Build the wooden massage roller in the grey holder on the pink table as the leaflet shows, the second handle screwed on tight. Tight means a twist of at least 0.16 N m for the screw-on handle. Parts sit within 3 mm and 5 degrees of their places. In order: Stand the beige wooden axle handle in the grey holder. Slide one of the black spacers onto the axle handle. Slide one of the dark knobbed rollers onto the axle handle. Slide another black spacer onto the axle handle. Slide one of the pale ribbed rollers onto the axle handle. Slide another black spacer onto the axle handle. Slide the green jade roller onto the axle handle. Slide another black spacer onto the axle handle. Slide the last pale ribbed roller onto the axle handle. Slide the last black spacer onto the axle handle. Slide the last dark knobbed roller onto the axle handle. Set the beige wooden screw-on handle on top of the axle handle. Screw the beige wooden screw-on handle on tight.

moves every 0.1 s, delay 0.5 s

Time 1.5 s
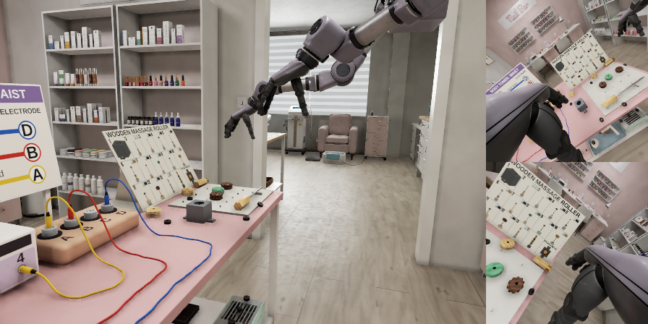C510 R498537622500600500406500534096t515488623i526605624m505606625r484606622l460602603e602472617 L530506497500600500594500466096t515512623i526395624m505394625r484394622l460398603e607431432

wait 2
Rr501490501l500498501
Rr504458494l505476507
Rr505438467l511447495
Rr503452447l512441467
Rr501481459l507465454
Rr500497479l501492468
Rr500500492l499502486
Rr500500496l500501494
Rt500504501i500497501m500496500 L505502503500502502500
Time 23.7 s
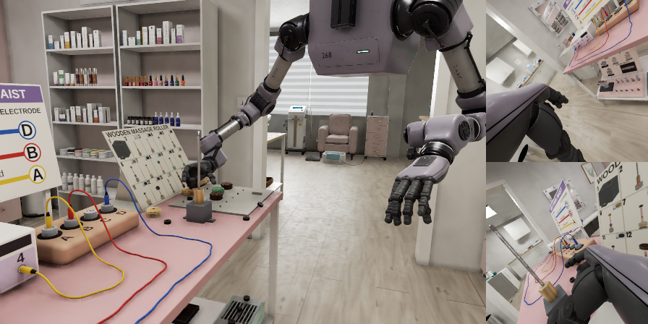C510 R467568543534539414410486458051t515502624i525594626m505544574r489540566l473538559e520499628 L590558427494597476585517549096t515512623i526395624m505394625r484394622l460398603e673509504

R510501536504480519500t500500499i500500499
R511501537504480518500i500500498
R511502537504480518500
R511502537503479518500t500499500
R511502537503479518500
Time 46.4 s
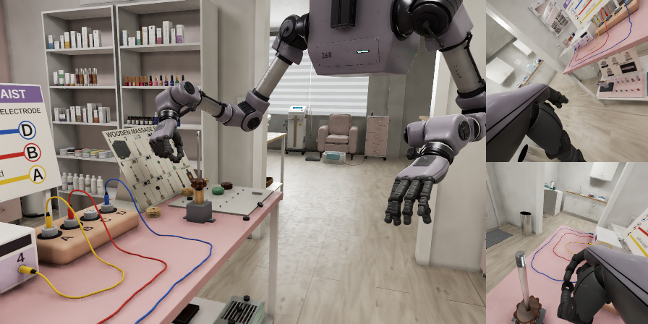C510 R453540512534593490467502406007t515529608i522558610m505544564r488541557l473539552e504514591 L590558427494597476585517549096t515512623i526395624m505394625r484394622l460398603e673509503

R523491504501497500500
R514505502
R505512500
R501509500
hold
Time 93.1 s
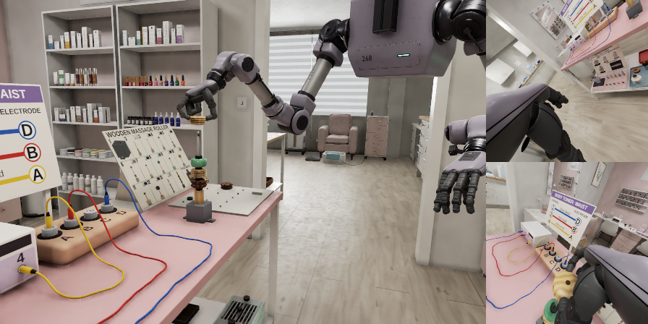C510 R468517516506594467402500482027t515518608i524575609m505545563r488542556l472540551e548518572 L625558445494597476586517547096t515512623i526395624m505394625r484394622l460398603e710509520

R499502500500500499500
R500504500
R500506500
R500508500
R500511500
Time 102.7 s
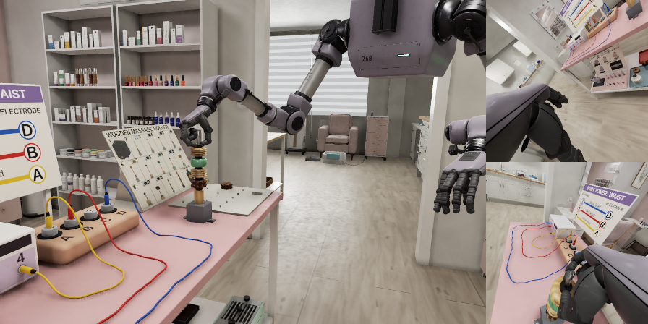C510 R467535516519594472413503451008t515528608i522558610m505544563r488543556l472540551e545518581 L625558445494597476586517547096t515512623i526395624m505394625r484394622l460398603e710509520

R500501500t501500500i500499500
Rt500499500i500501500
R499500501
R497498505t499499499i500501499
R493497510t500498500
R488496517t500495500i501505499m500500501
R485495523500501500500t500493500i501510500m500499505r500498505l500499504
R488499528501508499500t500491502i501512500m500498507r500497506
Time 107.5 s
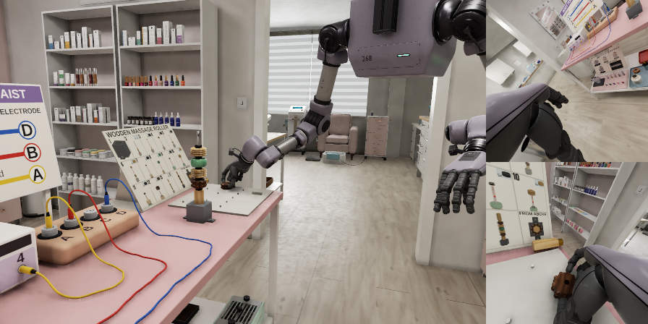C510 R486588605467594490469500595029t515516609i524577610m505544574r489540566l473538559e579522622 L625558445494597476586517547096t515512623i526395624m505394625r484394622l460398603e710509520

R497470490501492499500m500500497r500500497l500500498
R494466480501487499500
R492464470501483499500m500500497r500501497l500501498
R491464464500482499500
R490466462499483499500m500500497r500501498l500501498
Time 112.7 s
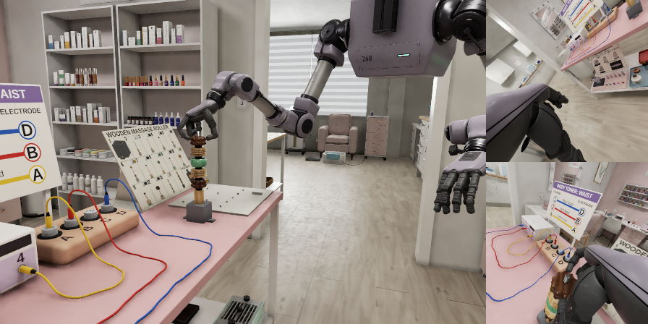C510 R467530519506594466402500482032t515515609i524579612m505545562r488543555l472540551e552521578 L625558445494597476586517547096t515512623i526395624m505394625r484394622l460398603e710509520

R491518547507482503500t500491501i501510501r500498504l500500502
R492522547507482503500t500490499i501510499r500499503
R492523547507484503500t501492499i501507499
R493523547506484503500
R493523548506484503500t500498499
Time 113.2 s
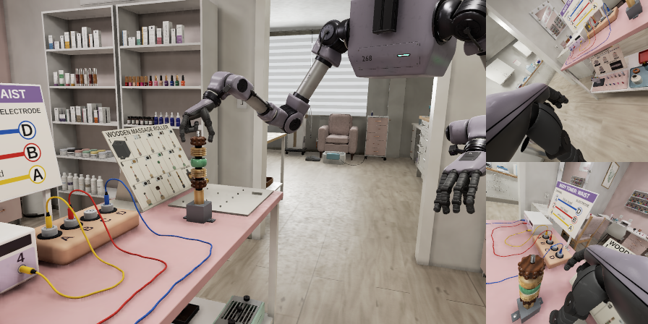C510 R463532540508596475406498465054t515499624i525594626m505544572r489541563l473538558e544516606 L625558445494597476586517547096t515512623i526395624m505394625r484394622l460398603e710509519

R494523548506486504500
R495523548506486504500
R496523548505487504500
R497522547505488505500
R498523548505487506500
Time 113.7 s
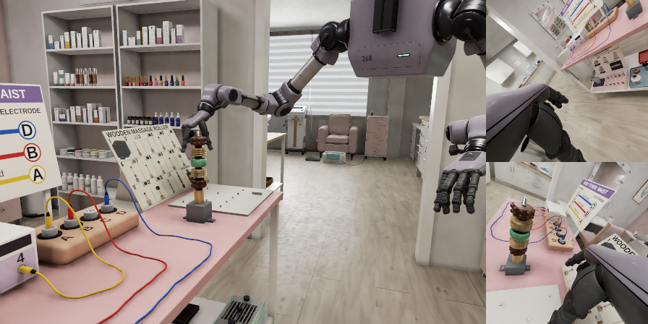C510 R459545566508599490422500437071t515488623i526604625m505544574r489540566l473538559e540500634 L625558445494597476586517547096t515512623i526395624m505394625r484394622l460398603e710509519

R499522548505488506500
R499521548505489507500
R500522547506489509500
R502523545506489511500
R503522539505489511500
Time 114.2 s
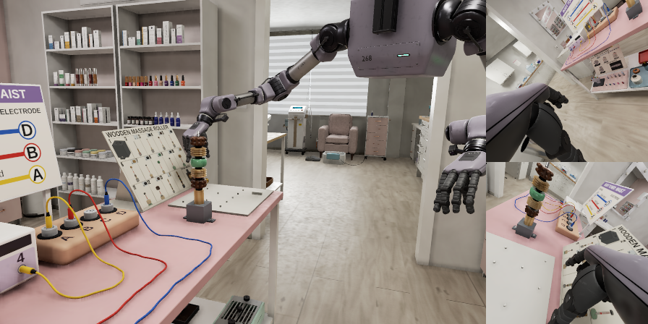C510 R457558593499600501441501420071t515488623i526604625m505544574r489540566l473538559e540485648 L625558445494597476586517547096t515512623i526395624m505394625r484394622l460398603e710509520

R502522525503492508500
R501520512502495505500
R501512503
hold
hold
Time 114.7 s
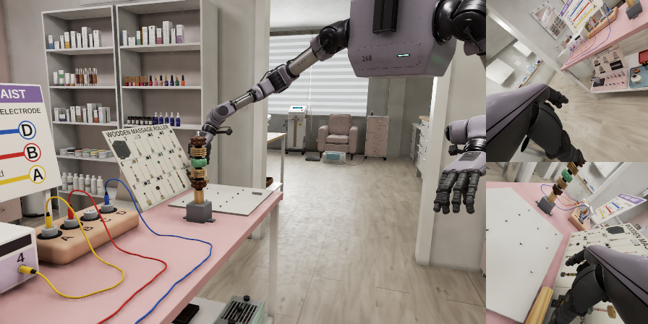C510 R457570618481598509458500409071t515488623i526604625m505544574r489540566l473538559e541479653 L625558445494597476586517547096t515512623i526395624m505394625r484394622l460398603e710509520

R500500500
hold
hold
Rm500500501
Rm500501512
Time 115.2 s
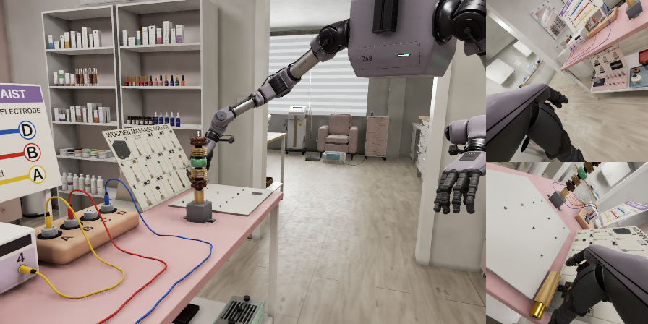C510 R457575621476597510462500407071t515488623i526604625m505544574r489540566l473538559e542483651 L625558445494597476586517547096t515512623i526395624m505394625r484394622l460398603e710509520

Rm500510532
Ri500501500m500539546
Rm500559535
Rm500543515
Rm500524501
Ri500501500m500510500
Rm500506500
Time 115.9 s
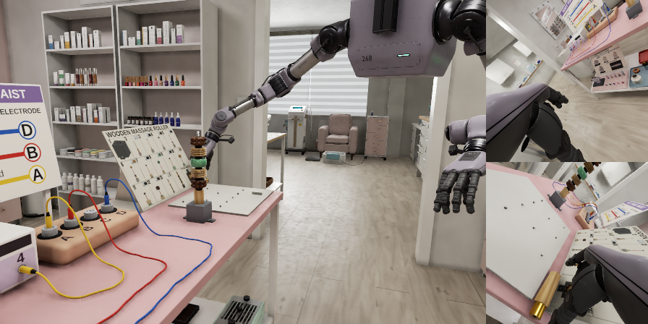C510 R457575621476597510462500407078t515488623i526604625m505557610r489540566l473538559e542483651 L625558445494597476586517547096t515512623i526395624m505394625r484394622l460398603e710509520

hold
R500506500
R501516501
R502521499
R501519499
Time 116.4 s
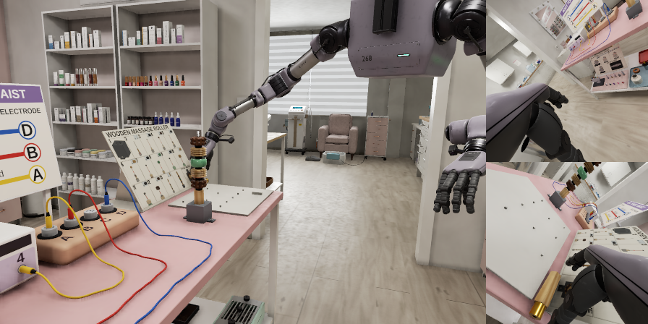C510 R457575621476597510462500407096t515488623i526605625m505606625r489540566l473538559e542483651 L625558445494597476586517547096t515512623i526395624m505394625r484394622l460398603e710509520

R500516500
R500515500
R500511500
hold
hold
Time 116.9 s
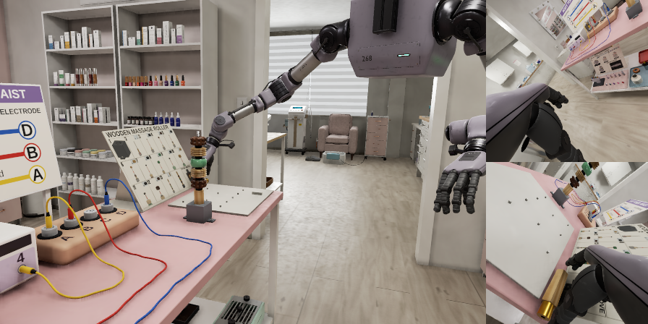C510 R458583621476597510462500407096t515488623i526604625m505606625r489540566l473538559e543491646 L625558445494597476586517547096t515512623i526395624m505394625r484394622l460398603e710509520

R500500500
hold
Rt500507502i500496501m500496500
Rt500508502i499495501m500495500
Rt500504501i500497500m500495500
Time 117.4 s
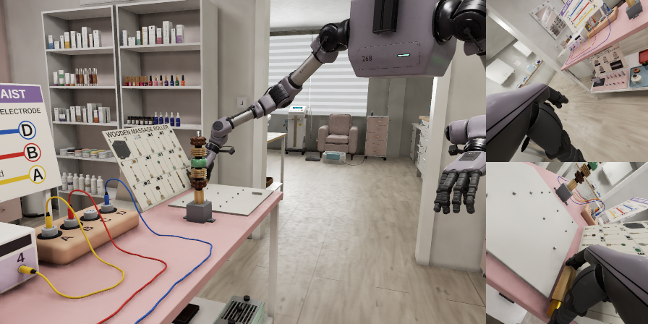C510 R458587621476597510462500407096t515488623i526604625m505606625r489540566l473538559e543495642 L625558445494597476586517547096t515512623i526395624m505394625r484394622l460398603e710509520

Rt500501501i500503499m500495500
Rm500495500
Rm500495500
Rm500495500
Rt500503501m500499500
Rt500510502i500499500m500497500r500500498l500500499
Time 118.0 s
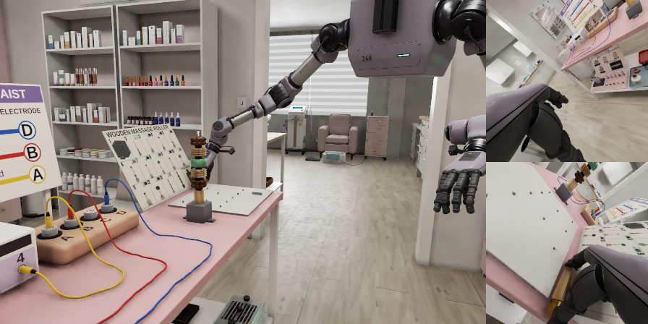C510 R458587621476597510462500407095t515490623i525600626m505601625r489540566l473538559e543495642 L625558445494597476586517547096t515512623i526395624m505394625r484394622l460398603e710509520

Rt500516503i500496501m500494500r500500497l500500497
Rt500517503i500495501m500492500r500500497
Ri500495501m500491500r500500497l500500498
Rr500500497l500500498
Rt501516503r500500497l500500498
Rr500500497l500500498
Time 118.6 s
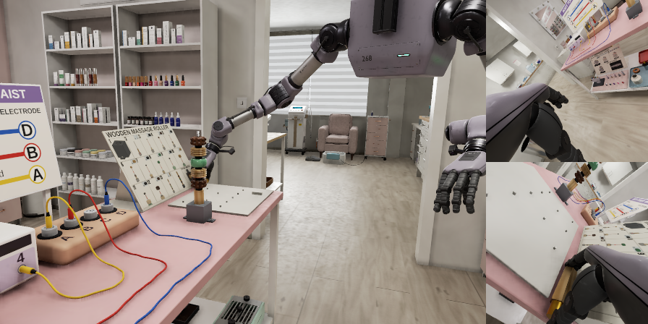C510 R458587621476597510462500407090t515493625i525600626m505597625r489540565l473538558e543495642 L625558445494597476586517547096t515512623i526395624m505394625r484394622l460398603e710509520

hold
R500498501r500501497l500501498
R501493500
R504486498500499500500
R508481496500498500500t502517503r500501499l500501499
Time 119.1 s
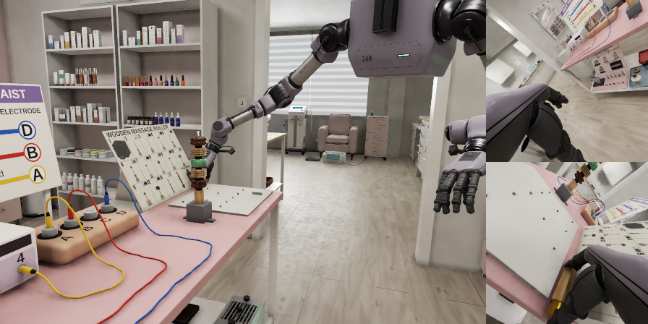C510 R458587621476597510462500407089t514493625i525599626m505596625r489540559l473538554e543495642 L625558445494597476586517547096t515512623i526395624m505394625r484394622l460398603e710509520

R517483489500491500500
R527490481500480500500
R533497477499474500500
R535500475499472499500
R534501476500472499500
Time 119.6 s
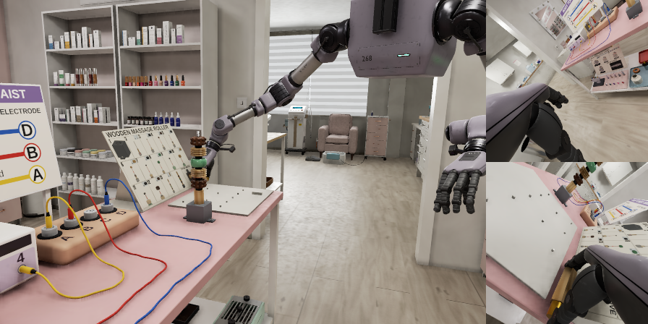C510 R459583621476597510463500407089t514493625i525598626m505596625r488542557l473539552e544489648 L625558445494597476586517547096t515512623i526395624m505394625r484394622l460398603e710509520

R532502478500473500500
R526506482499479500500
R516512489499489499500t500516502i500496501r500501500l500501499
R508513494500496499500
R503510498
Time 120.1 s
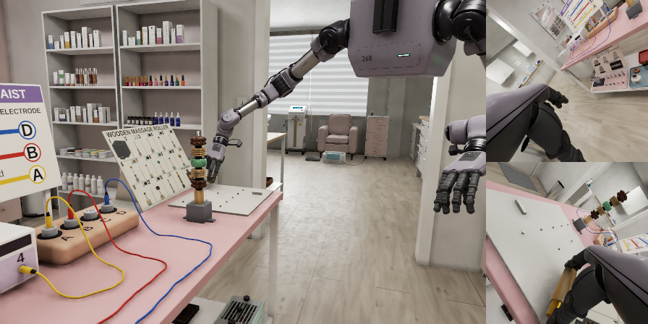C510 R476579608474596499508501400088t515494625i525599626m505596625r488542556l472539552e546483653 L625558445494597476586517547096t515512623i526395624m505394625r484394622l460398603e710509520

R501507500
hold
hold
R500500500
hold
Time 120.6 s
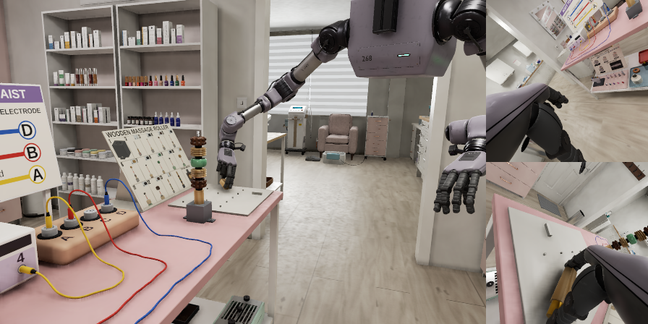C510 R485584602475597493528500404087t515495625i525599627m505596625r488543556l472540551e549490650 L625558445494597476586517547096t515512623i526395624m505394625r484394622l460398603e710509520

R500501500t500507501i500498500m500496500
Rt500499500i500501500m500499500
Rm500501500
R500501501
R500496501t500501500i500501499m500501500
R500489500m500501500
R500484500t500496499i500502499m500505500
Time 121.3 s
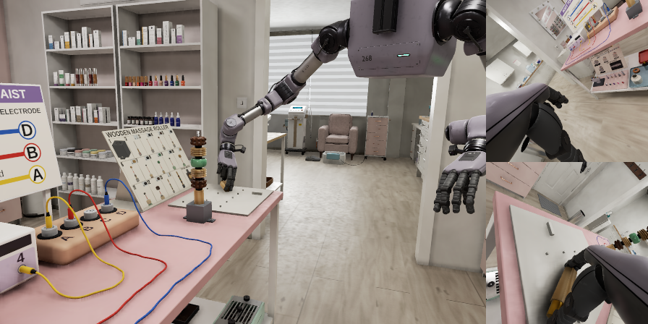C510 R485585602475597493528500404089t515493624i525598627m505596625r488543556l472540551e549491649 L625558445494597476586517547096t515512623i526395624m505394625r484394622l460398603e710509520

R499482500i501506498m500509500r500498504l500499504
R500487500i501508498r500499505
R500494499i501508498r500499505l500499504
Rr500499505l500499504
Rr500499504l500499504
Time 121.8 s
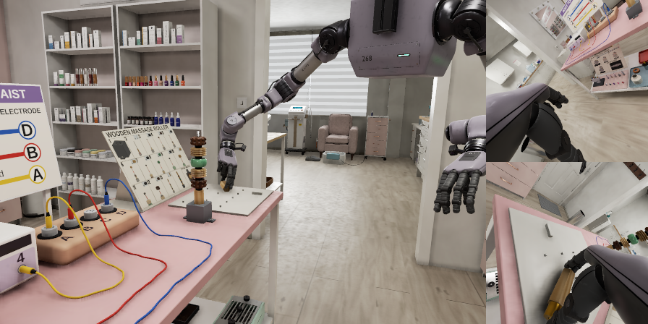C510 R485581602475597493528500404091t515491624i525597627m505599625r488543556l472540551e548486652 L625558445494597476586517547096t515512623i526395624m505394625r484394622l460398603e710509520

Rr500499503l500499503
R498497498501504496500t500503501i499495501m500497500r500499502l500499502
R496493493504512490500t500506501i499491501m500493500
R494491491506519486500t500509501i499490500m500490500
R494492491508523485500t500510500i499490500m500490500
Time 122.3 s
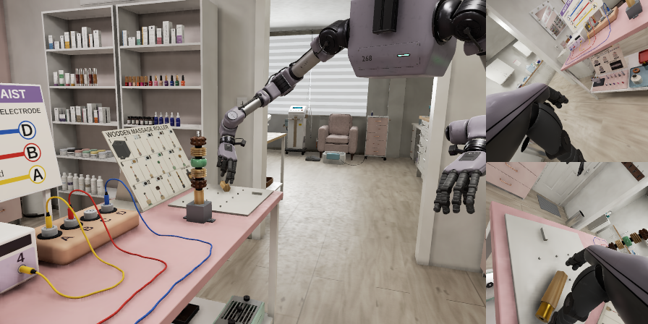C510 R485578602475597493528500404096t515488623i526605625m505606625r489541564l473538558e546482654 L625558445494597476586517547096t515512623i526395624m505394625r484394622l460398603e710509520

R495494494508525486500t500510500i499490500m500490500
R496498496508526488500t500510500i500495500m500490500
R497500499509526489500t500505500i500496500m500495500
R498501500509527491500t500501500i500499500m500499500
R498501501509527493500t500505500i500497500m500498500r500500499l500500499
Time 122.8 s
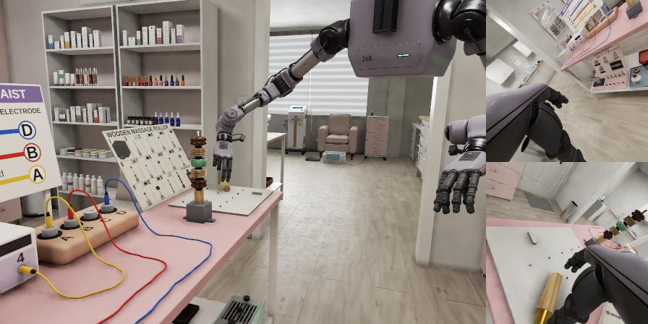C510 R483575599494600505503506400081t515498624i525592625m505596625r489540566l473538559e545484652 L625558445494597476586517547096t515512623i526395624m505394625r484394622l460398603e710509520

R498502502509528494500t500501500i500499500m500498500r500500501l500500501
R498502501508528495500t500503500i500499500r500501500l500500501
R499501502507528496500t500499500i500501500r500500501
R499501503507529497500
R500501504508529498500t500499500l500500499
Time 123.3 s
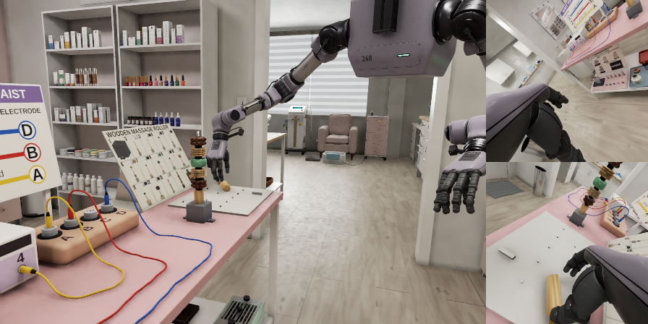C510 R482574599520596518458525413064t515507624i524585626m505587625r489540566l473538559e547491649 L625558445494597476586517547096t515512623i526395624m505394625r484394622l460398603e710509520

R500501504507528499500
R501501504506525500500
R501500503504518500500
R500500501502509500500
hold
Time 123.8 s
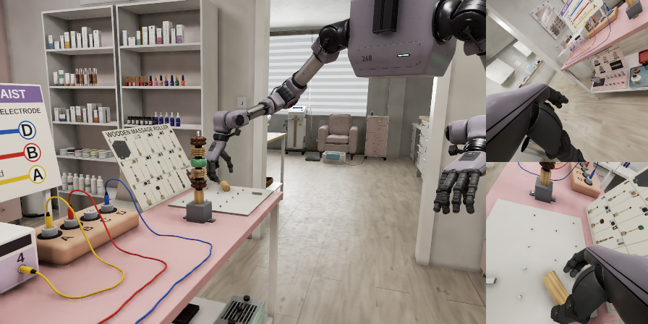C510 R482575601536592516422539451062t515508624i524585626m505586625r489540567l473538560e551497646 L625558445494597476586517547096t515512623i526395624m505394625r484394622l460398603e710509520

hold
R500508500t500501500i500499500m500498500
R500516500500501500500t500505500i500495500m500495500
R500518499m500495500
R500516500t500504500i500495500m500495500
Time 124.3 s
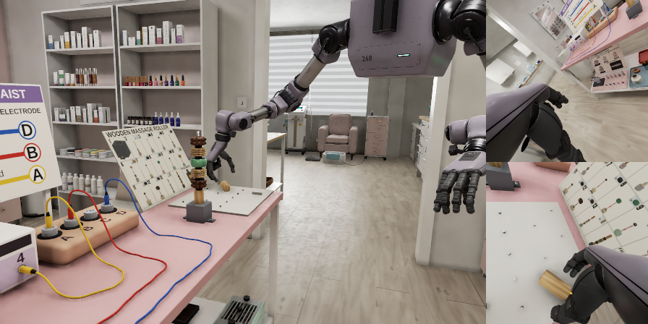C510 R483575602540591511412542477062t515508624i524585626m505586625r489540567l473537559e553499644 L625558445494597476586517547096t515512623i526395624m505394625r484394622l460398603e710509520

R499513501t500504500i500495500m500495500
R500510501t500504500i500495500m500495500
R500506500500500500500t500504500i500495500m500495500
Rt500504500i500495500m500495500
Rt500504500i500495500m500495500
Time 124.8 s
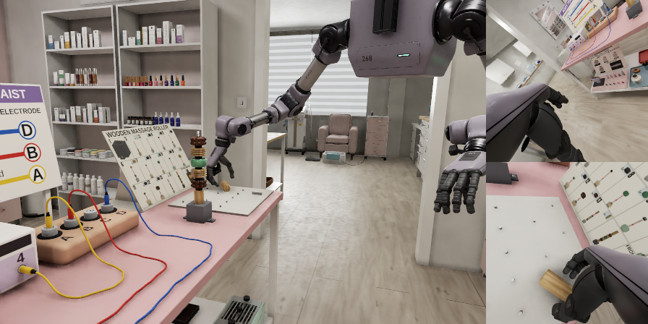C510 R483582602541591510412542478053t515513624i524580626m505580625r489540567l473537559e555505639 L625558445494597476586517547096t515512623i526395624m505394625r484394622l460398603e710509520

Rt500504500i500495500m500495500
Rt500505500i500495500m500495500
Rt500505500i500495500m500495500
Rt500505500i500495500m500495500
Rt500505500i500495500m500495500
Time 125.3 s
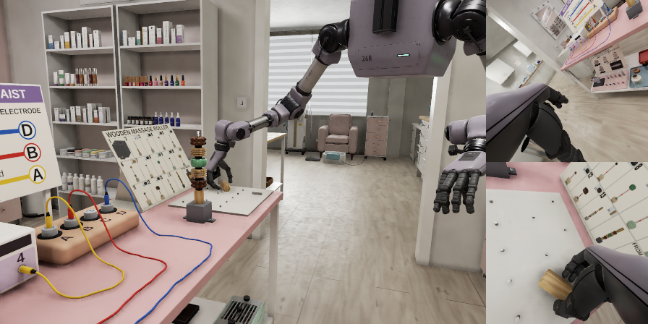C510 R482585602541591510412542478038t515519625i523571625m505572625r489540567l473537559e555507637 L625558445494597476586517547096t515512623i526395624m505394625r484394622l460398603e710509520

Rt500503499i500498499m500499499
R500498500t501510497i500496498m500497498r500500498l500500499
R500493500t501517496i499493498m500494497r500500497l500500497
R500487499499500500500t501518495i499491498m500492497r500500497
R499482494495500499500r500500497l500500498
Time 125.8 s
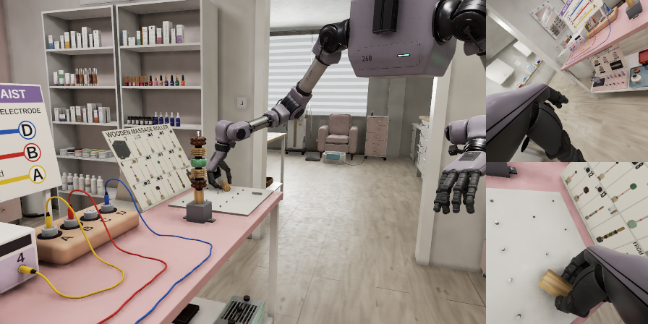C510 R483585602541591510412542478027t515523625i522565626m505565626r489540567l473537559e555507637 L625558445494597476586517547096t515512623i526395624m505394625r484394622l460398603e710509520

R498479487489500497500m500491497r500500497l500500498
R498481473481500496500t502516496r500500497l500500498
R499485461476501495500i499490497r500500497l500500498
R500487454474501496500
R500487451473502497500m500492497r500501497l500501498
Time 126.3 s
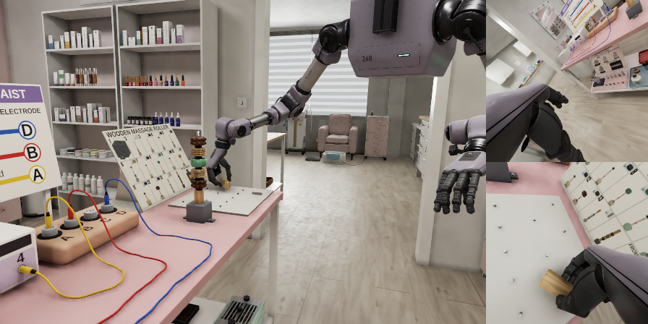C510 R483579600542591505412541475024t515526624i522565626m505565625r489540562l473538556e554503641 L625558445494597476586517547096t515512623i526395624m505394625r484394622l460398603e710509520

R500487451473503497500
R501487451473503497500
R501488450473503498500i499491497r500501499l500501499
R502488450473504499500
R503488453475505499500
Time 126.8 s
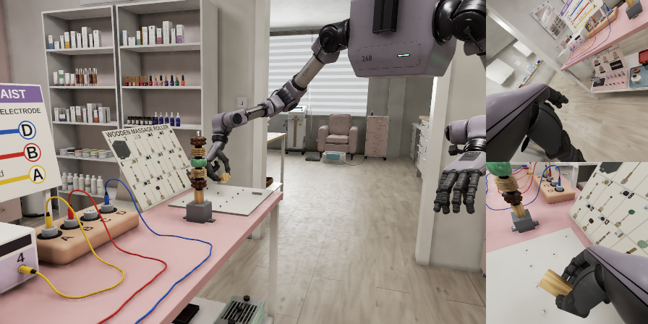C510 R482571578547583470414534461024t515525624i522565625m505565625r489540558l473538553e549499642 L625558445494597476586517547096t515512623i526395624m505394625r484394622l460398603e710509520

R503488455476506498500r500501499l500501499
R502490463481505498500
R502493474487503499500
R501496486493502500500
hold
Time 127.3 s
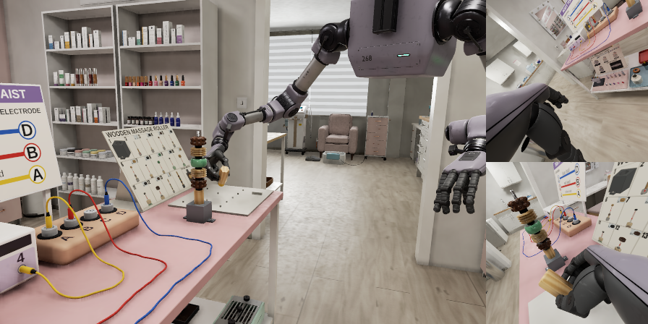C510 R483563550546557432412516454024t515525624i522565625m505565625r488542556l472539552e550507633 L625558445494597476586517547096t515512623i526395624m505394625r484394622l460398603e710509520

hold
hold
hold
R500497500 L500497500
R500492500e500492500 L500492500e500492500
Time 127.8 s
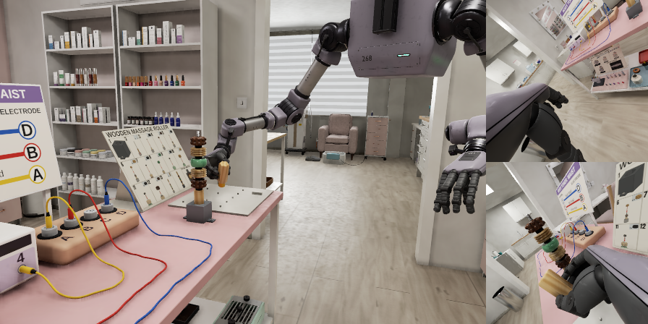C510 R484559538543540419410508457024t515525624i522565625m505565625r488543556l472540551e551511627 L625558445494597476586517547096t515512623i526395624m505394625r484394622l460398603e710509520

R499487500e500485498 L500487500e499485501
R499482500e500480498 L500482500e499480501
R500478500e500479501 L500478500e500479500
R500473500e500477504 L500473500e502478498
R500475500e500478503 L500475500e502479498
R500478500e500479501 L500479500e500480499
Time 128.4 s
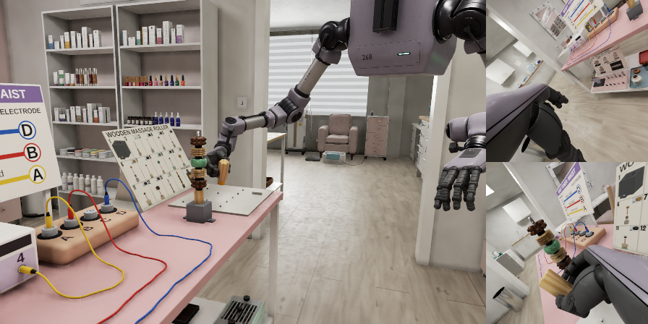C510 R484555538542540419410508457024t515525624i522565625m505565625r488543556l472540551e551508627 L625554445494597476586517547096t515512623i526395624m505394625r484394622l460398603e710506520

R500480500e500480500 L500480500e500480500
R500482500e500481499 L500481500e500481500
R500480500e500480500 L500480500e500480500
R500481500e500480500 L500481500e499480501
R500479500e500479500 L500480500e499479500
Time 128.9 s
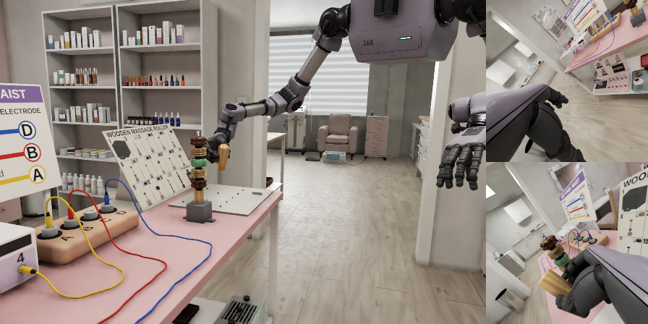C510 R484543538543540419410508457024t515525624i522565625m505565625r488543556l472540551e551496628 L625542445494597476586517547096t515512623i526395624m505394625r484394622l460398603e711494519

R500479500e500480500 L500480500e500480500
R500481500e500480500 L500481500e500480500
R500481500e500481499 L500481500e499481500
R500480500e500480500 L500480500e499480500
R500480500e500480500 L500480500e500480500
